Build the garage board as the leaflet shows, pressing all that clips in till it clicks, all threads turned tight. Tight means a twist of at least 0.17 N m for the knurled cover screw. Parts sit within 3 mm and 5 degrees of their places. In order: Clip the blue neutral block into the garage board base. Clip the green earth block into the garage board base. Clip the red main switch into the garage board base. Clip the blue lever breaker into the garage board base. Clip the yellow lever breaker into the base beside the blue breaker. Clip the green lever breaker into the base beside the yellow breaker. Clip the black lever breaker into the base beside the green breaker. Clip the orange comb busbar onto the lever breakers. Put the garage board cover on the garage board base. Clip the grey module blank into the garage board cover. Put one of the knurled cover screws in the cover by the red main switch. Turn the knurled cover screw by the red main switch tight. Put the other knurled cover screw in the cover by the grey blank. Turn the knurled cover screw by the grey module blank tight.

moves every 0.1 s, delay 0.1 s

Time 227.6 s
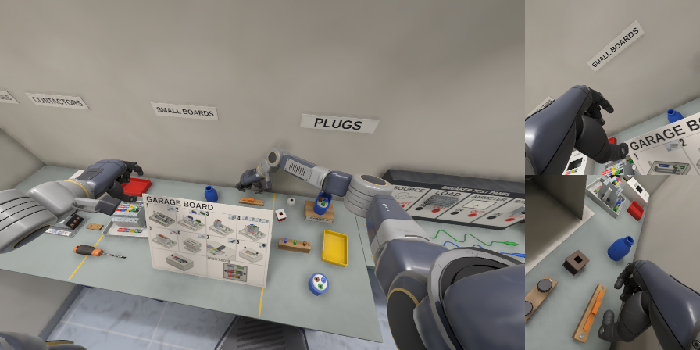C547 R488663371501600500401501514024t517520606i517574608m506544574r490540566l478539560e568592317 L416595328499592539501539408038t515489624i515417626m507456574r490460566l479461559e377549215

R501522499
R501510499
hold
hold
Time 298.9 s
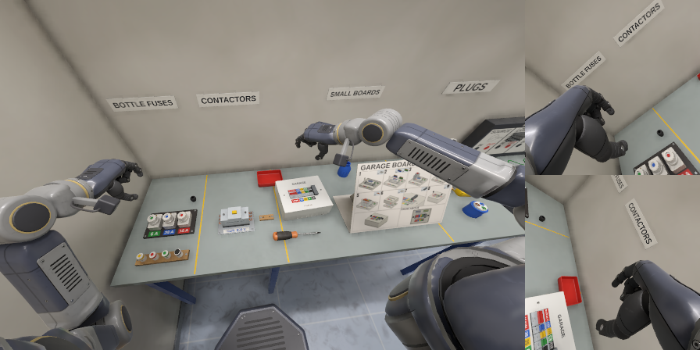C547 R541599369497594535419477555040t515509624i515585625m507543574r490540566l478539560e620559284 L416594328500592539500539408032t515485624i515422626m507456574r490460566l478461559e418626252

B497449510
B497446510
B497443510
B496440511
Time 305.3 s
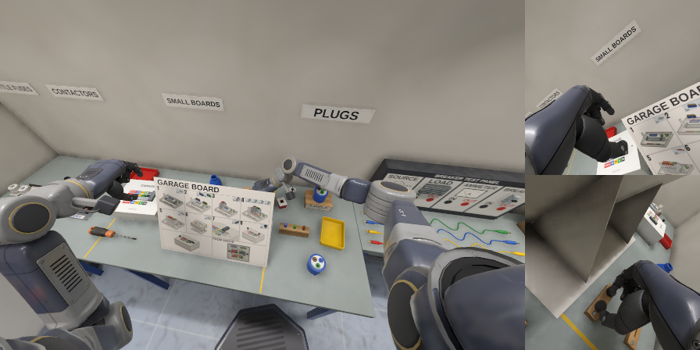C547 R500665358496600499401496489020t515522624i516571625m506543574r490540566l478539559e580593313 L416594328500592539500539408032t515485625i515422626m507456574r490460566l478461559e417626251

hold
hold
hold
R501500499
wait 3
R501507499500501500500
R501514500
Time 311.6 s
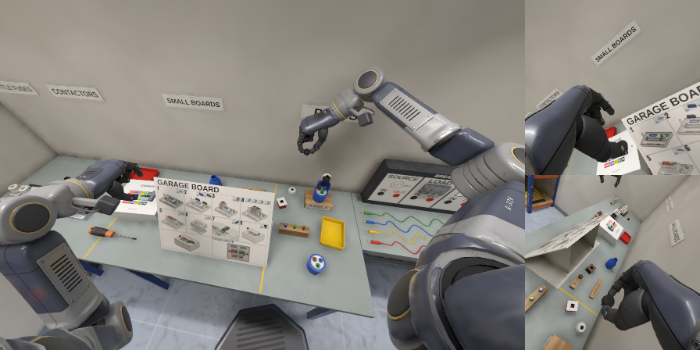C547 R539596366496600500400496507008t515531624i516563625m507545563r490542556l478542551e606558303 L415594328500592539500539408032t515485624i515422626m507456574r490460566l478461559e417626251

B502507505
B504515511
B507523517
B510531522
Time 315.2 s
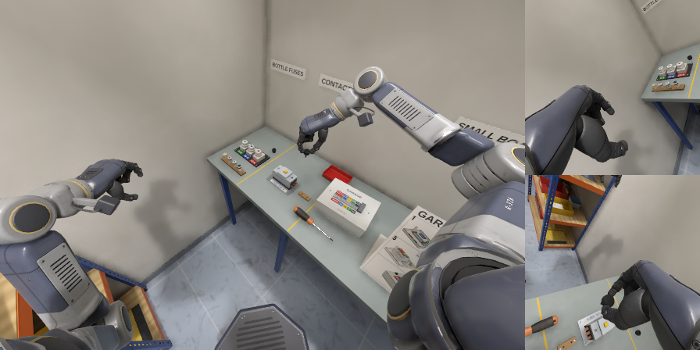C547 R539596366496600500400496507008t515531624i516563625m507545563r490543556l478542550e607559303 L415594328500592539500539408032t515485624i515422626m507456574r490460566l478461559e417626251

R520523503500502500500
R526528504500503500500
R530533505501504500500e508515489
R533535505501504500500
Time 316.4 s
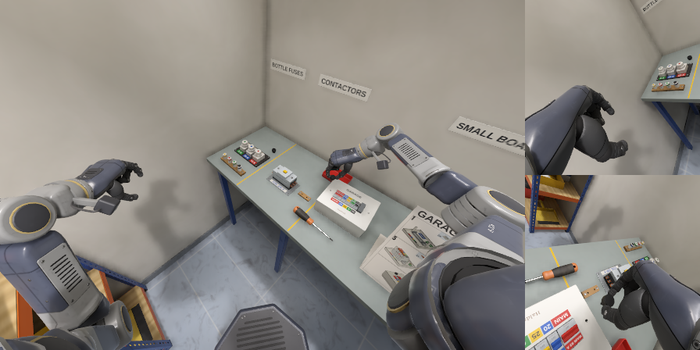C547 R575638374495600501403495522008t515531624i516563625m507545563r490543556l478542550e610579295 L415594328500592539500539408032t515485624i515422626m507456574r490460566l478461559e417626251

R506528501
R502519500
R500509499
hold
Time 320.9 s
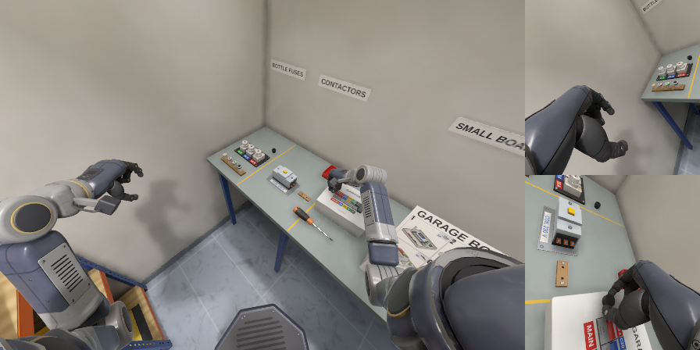C547 R579657375501600503488497599007t515532624i515563625m507545562r490543556l478542550e579627274 L415595328500592539500539408032t515485624i515422626m507456574r490460566l478461559e417627252

R497502499500540500500
R497502499500540500500
R497502500500541499500
R497502500500543499500
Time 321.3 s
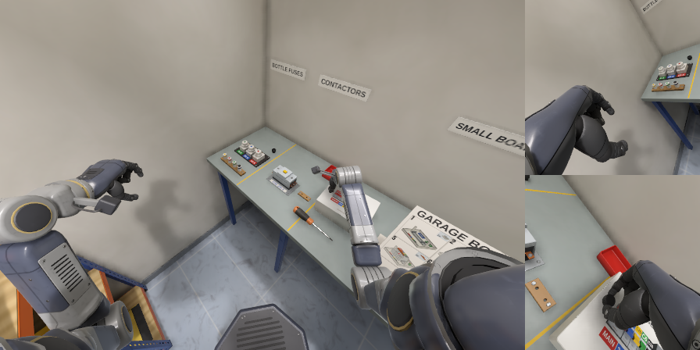C547 R578657375502600503546497589007t514532624i515563625m507545562r490543556l478542550e571629274 L415595328500592539500539408032t515485625i515422626m507456574r490460566l478461559e417627252

R497501500500545500500e494490531
R497501500500547500500
R497501501500548500500
R497501501500548500500
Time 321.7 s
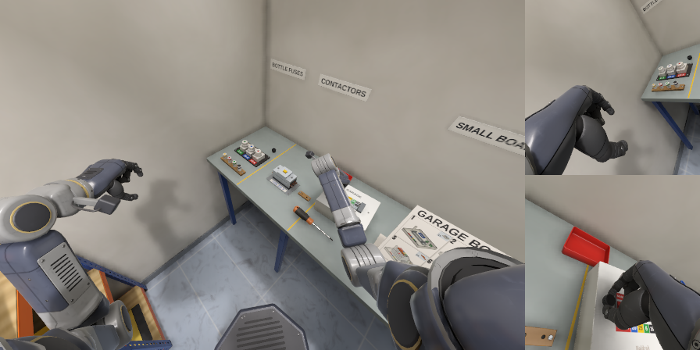C547 R578656375504600501592496540007t514533624i515563625m507545562r490543556l478542550e568625286 L415594328500592539500539408032t515485625i515422626m507456574r490460566l478461559e417626252

R497501501500547500500
R498501501500546500500
R498501501500542501500
R498500500500534501500
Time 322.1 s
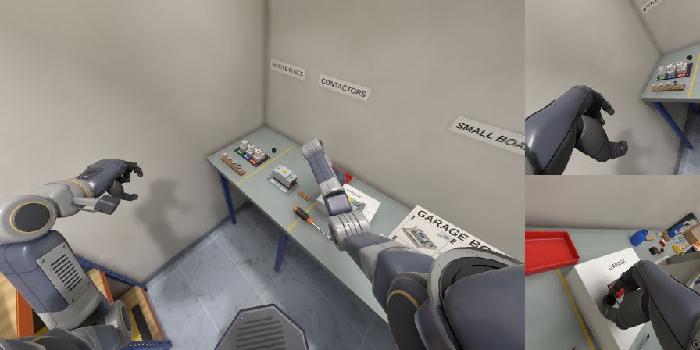C547 R578656376503600498596496472006t514533624i515564625m507545562r490543556l478542550e560613304 L415594328500592539500539408032t515485625i515422626m507456574r490460566l478461559e417626252

R498500500500520500500
hold
R498500499500501501500
hold
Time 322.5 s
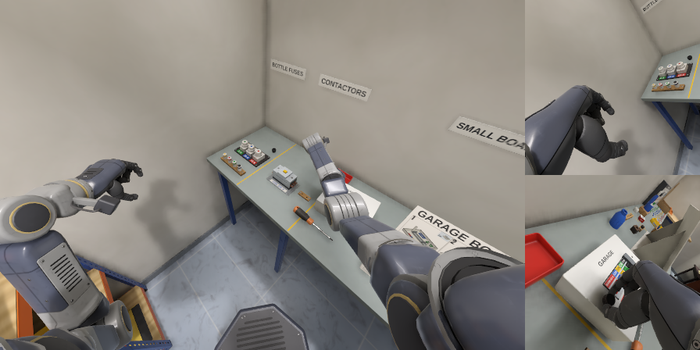C547 R578656375503600497586496449006t515534624i515564625m507545562r490543556l478542550e556604312 L415594328500592539500539408032t515485624i515422626m507456574r490460566l478461559e417626252

Rt503512496i502485496
R500499499t501504499i501495499
R502497497500498500500t499499500i500501500
R502496497500491500500t499498500i500502500
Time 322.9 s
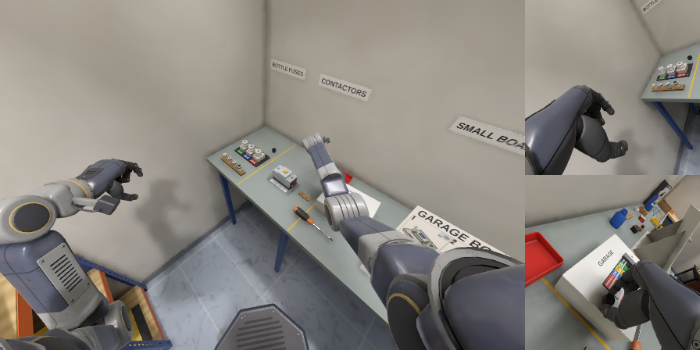C547 R578656375502600497586497450007t516533624i515565626m507545562r490543556l478542550e557604312 L415594328500592539500539408032t515485625i515422626m507456574r490460566l478461559e417626252

R502497498501481500500t499498500i500502500
R501498498501468501500
R500499498500458501500i500500499e518531465
R500500498500454500500i500499500
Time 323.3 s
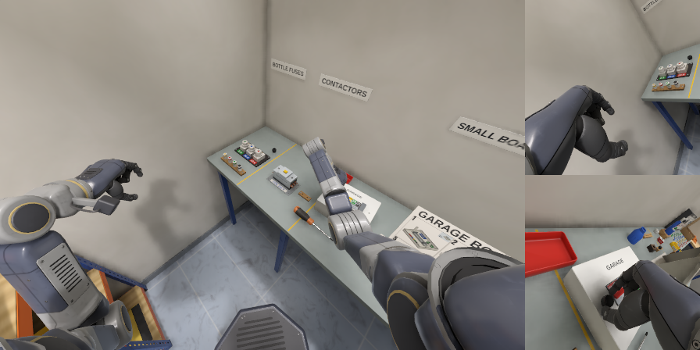C547 R579655375502600498599497485011t515530624i515567626m507545562r490543556l478542550e560613304 L416594328500592539500539408032t515485625i515422626m507456574r490460566l478461559e417626251

R500500499500454500500t500501499
R500500499500454500500
R500499499500453500500
R500499498501454500500e512513466
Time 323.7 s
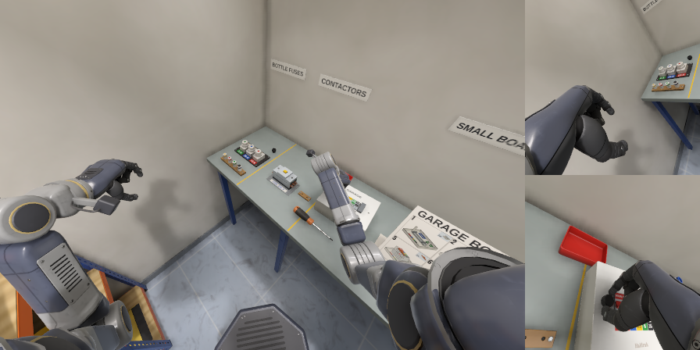C547 R579656375503600500585497552011t515530624i515566626m507545562r490543556l478542550e567624287 L415594328500592539500539408032t515485625i515422626m507456574r490460566l478461559e417626252

R500500499501455500500
R501500499500457500500
R501500499500459500500
R500500499500460501500
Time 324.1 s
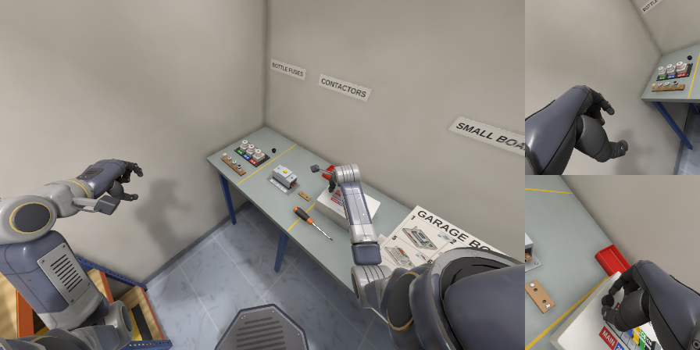C547 R578656375502600502535497594010t515530623i515566626m507545562r490543556l478542550e571629275 L415594328500592539500539408032t515485624i515422626m507456574r490460566l478461559e417626252

R500499499500460501500
R501499499500460500500
R502499498500459500500
R502500498500457501500t499500501
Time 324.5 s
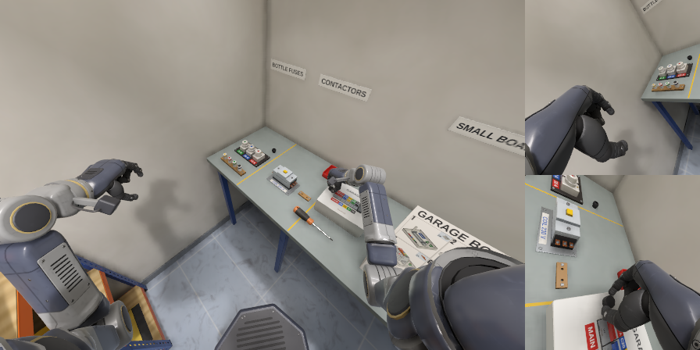C547 R578656375501600503476497597011t515530623i515566626m507545562r490543556l478542550e578627274 L415595328500592539500539408032t515485625i515422626m507456574r490460566l478461559e417626252

R501500499500455501500
R501499499500454500500
R500498499500454500500t500501500
R499498499500459501500
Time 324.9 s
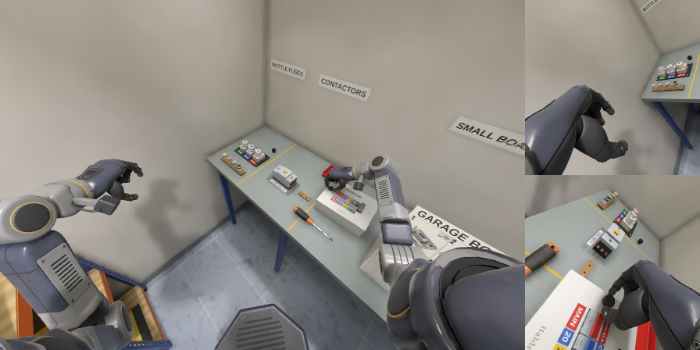C547 R579656374499600503421497561011t515530624i515566626m507545562r490543556l478542550e587618284 L415594328500592539500539408032t515485624i515422626m507456574r490460566l478461559e417626252

R498498499500467501500
R498499499501481500500
R499501499501493500500t500501499
Rt499502499
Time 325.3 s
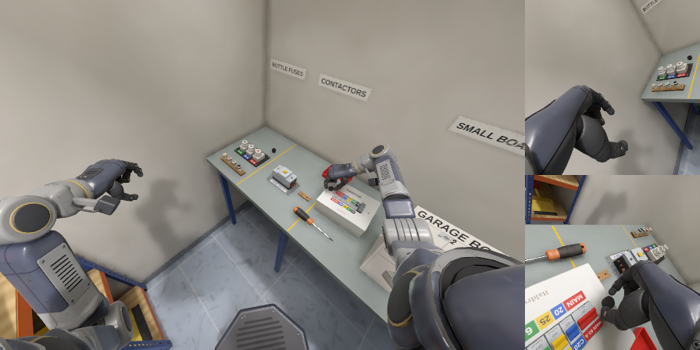C547 R578656374497600502403496525012t516529625i515566626m507545562r490543556l478542550e590607296 L415595328500592539500539408032t515485624i515422626m507456574r490460566l478461559e417626251

Rt499502499
hold
Rt499502499
Rt499499500i500495500m499498512r500497511l501497509
R499499500t499498501i500494500
R499499501i501494500
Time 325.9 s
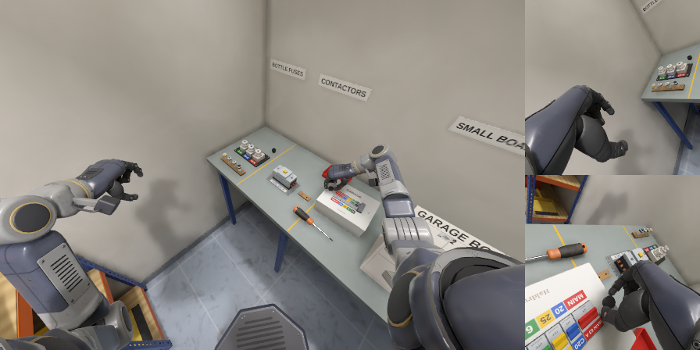C547 R578656374497600502403496524011t515529624i515565626m507544565r490542558l479541552e590606297 L415595328500592539500539408032t515485625i515422626m507456574r490460566l478461559e417626252

R500499501500501500500i501495499m500501503
R500499500500503500500t501508498i501493498m500501500r500501499e503499499
R501500499500510500500t502516495i502486495m500500497r500500497l500501498
R501500499500519500500t502522493i503481493l501500497
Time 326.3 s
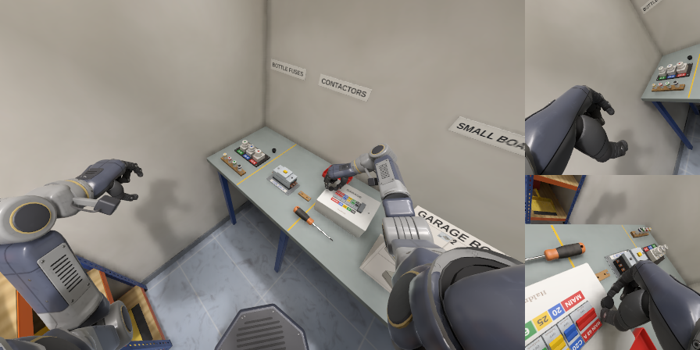C547 R578656375497600502404497528009t515528624i516560626m506544574r490540566l479539559e591607295 L415595328500592539500539408032t515485625i515422626m507456574r490460566l478461559e417626251

R500500499500532500500m500500497r500500497l501500497
R500500499500542499500i503480492m500500497r500500497l501500497
R500500498500546499500m500500497r500500497
R499501499500546500500m500500497r500500497l500500498
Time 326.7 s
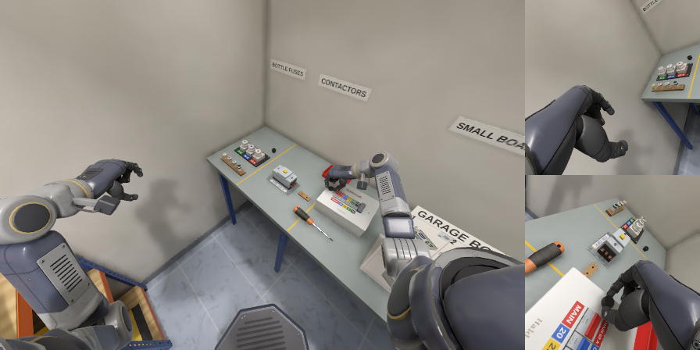C547 R578656375499600503430497572007t514530624i517560626m506544570r490540562l480539555e586620281 L415594328500592539500539408032t515485624i515422626m507456574r490460566l478461559e417626252

R499501499500544500500t505520493m500500497r500500497l500500498
R498501499500542500500
R498501499500541500500m500500497r500501498l500501498
R498501500499540500500
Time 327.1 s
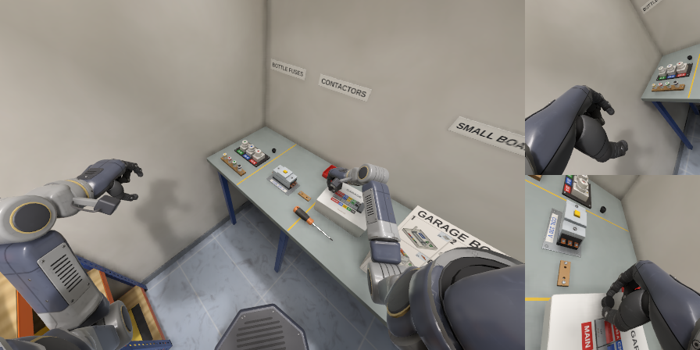C547 R579656375501600504481496598007t514529624i518560626m506544567r491540559l479539553e579626274 L415594328500592539500539408032t515485625i515422626m507456574r490460566l478461559e417626252

R497501500499539500500t506520494m500500497r499501498
R497501500500539500500e490500509
R497501500499540499500i501481493m500501498r499501499l500501499
R496501500499542499500
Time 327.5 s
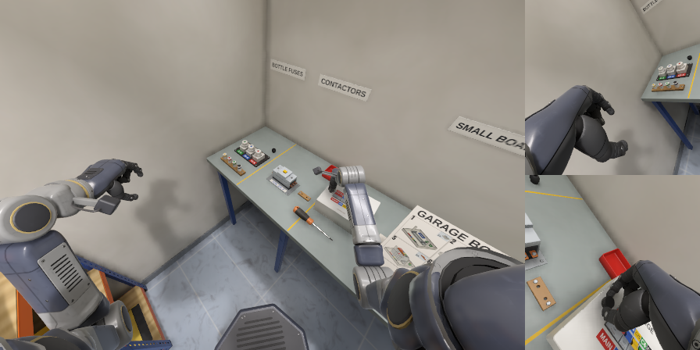C547 R579656376502600503540496592008t514529624i517560625m506544564r490541557l479540552e572629275 L415594328500592539500539408032t515485625i515422626m507456574r490460566l478461559e417626252

R496501500499545500500
R496501500499546500500t506521494i503481493r500502499l500501500
R496501501499547500500
R497500501499547500500
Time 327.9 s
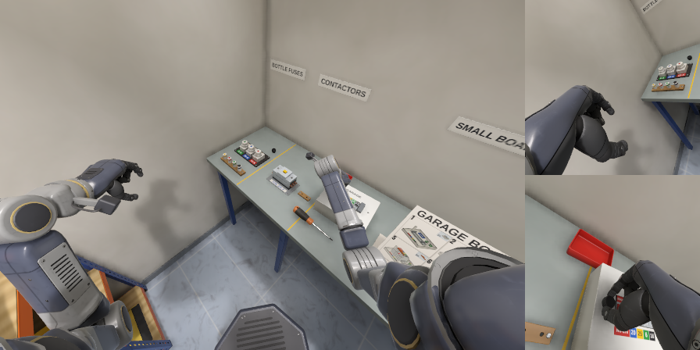C547 R578656376503600501588497548008t514530624i515561626m506545562r490542556l478541551e568625287 L415594328500592539500539408032t515485624i515422626m507456574r490460566l478461559e417626252

R497500501499547500500e484469545
R498500500499546500500
R499500500499541500500
R499500498499534501500
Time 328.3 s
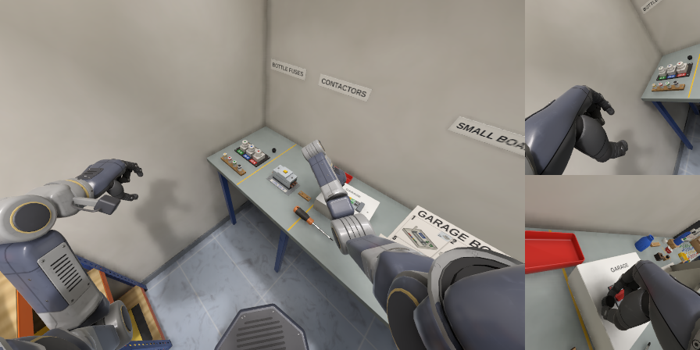C547 R579656376503600499598497480008t515530624i515561626m506545562r490543556l478542551e561613304 L416594328500592539500539408032t515485625i515422626m507456574r490460566l478461559e417626252

R498500498499520501500
hold
hold
hold
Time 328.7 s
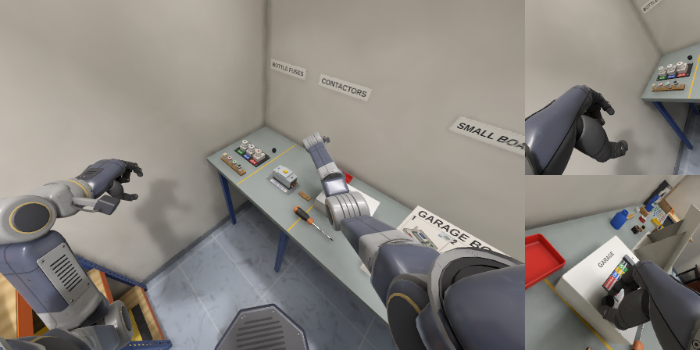C547 R578656376503600498586497450007t517530624i515561626m506545562r490543556l478542551e557603313 L416594328500592539500539408032t515485625i515422626m507456574r490460566l478461559e417626252

R499498499t502515496i502485495
R500497499500499501500t500505499i501495499
R500497499500491500500t499499500i500501500
R500497499500480500500t500498500i500502500
